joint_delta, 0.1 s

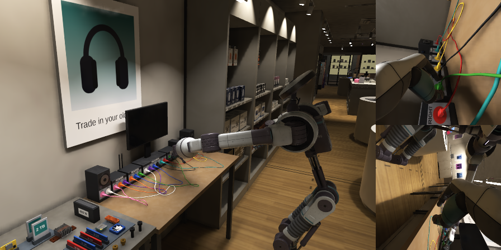R joints 98 104 -101 129 149 -47 -151, 417 -342 137, 61 44 -66, -50 86 12, 16, tips 21 33 153, 23 84 155, 9 54 92. L joints 103 27 -107 61 3 12 33, 1005 54 57, 75 -12 -65, -4 97 -23, 19, tips 20 -31 153, 23 -85 154, 9 -56 86. Torso joints 487. Base. Camera -138 1760 835, 49 -84 -24, -86 -50 1

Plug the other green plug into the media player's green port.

R500500500500500500500501t500500500i500500500m500500500 L500500500500500500500498t501499500i500501500m500500504 B500500500
